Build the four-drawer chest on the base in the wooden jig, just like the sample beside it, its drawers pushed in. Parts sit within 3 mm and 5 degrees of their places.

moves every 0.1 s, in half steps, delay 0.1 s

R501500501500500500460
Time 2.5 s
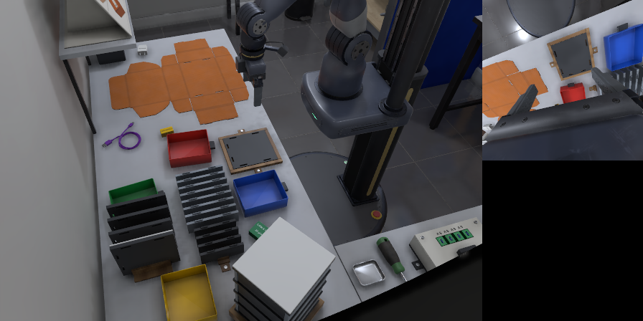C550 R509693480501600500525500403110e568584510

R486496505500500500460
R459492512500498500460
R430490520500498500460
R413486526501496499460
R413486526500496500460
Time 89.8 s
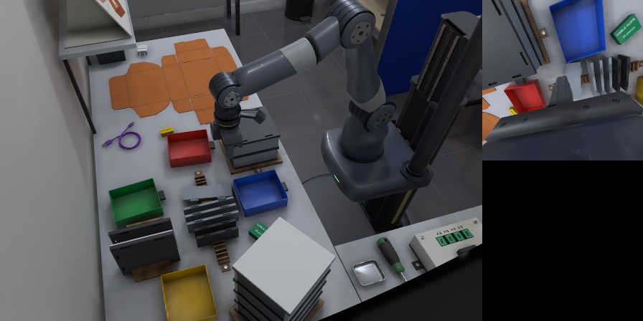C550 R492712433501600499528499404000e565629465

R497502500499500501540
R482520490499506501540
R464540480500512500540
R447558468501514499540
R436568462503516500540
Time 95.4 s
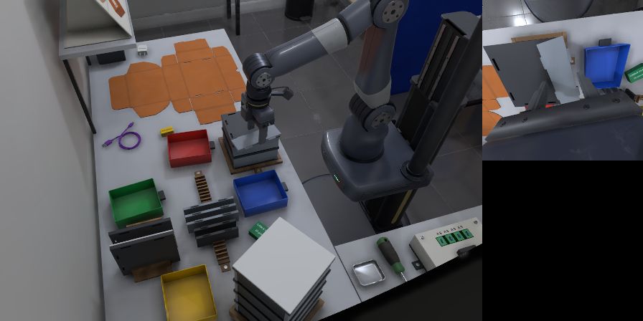C550 R512712453499600504547503412058e585621476

R510490487544500519500
R510500485551500523500
R510508482553500526500
R512514480555500528500
R510518482555500528500
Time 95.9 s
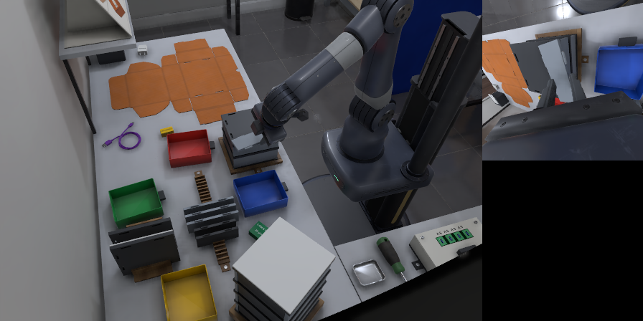C550 R514711449480587545541549423025e587621470

R509518486555498528500
R507516487553498529500
R507514487553498529500
R507510490553500529500
R506506492552500528500
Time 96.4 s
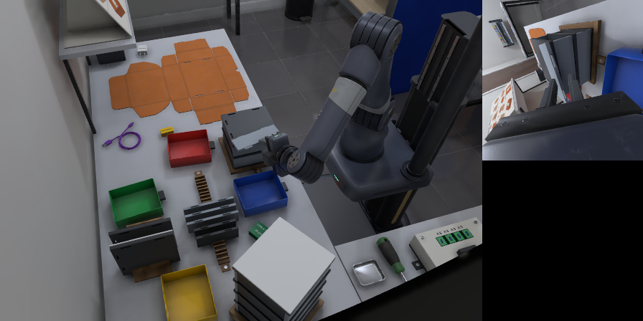C550 R516715445460545580522589460024e577629449

R503502497549498528500
R501498501546498528500
R498494507531500517500
R496496513517500509500
R494498514507500504500
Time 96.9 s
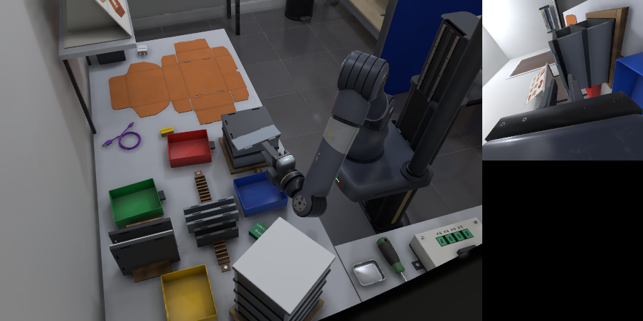C550 R516715444454503589502600497024e569642431

R494498511506500503500
hold
hold
hold
R494498514
R488496525501502501500
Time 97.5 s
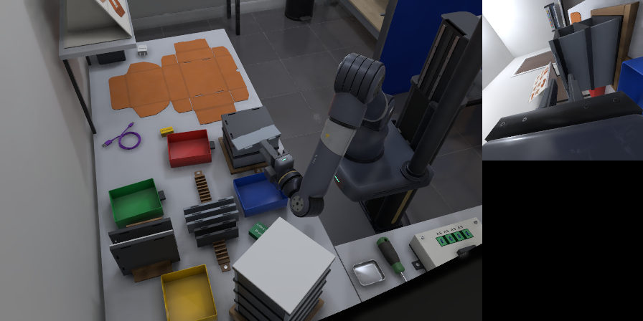C550 R516714446454499589500600501024e567643430

R485496528
R488500522
R494500517
R497498511500500500476
R498498507
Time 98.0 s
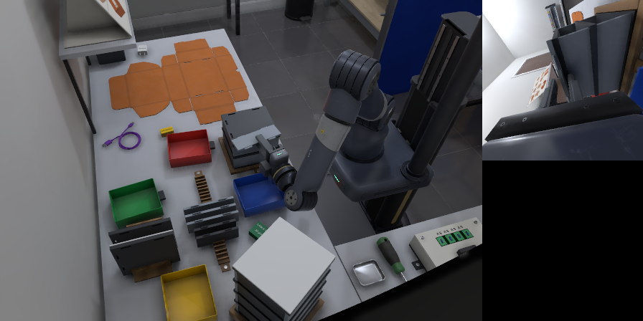C550 R513714451455498589499600502024e565642433

hold
hold
hold
hold
R500496503
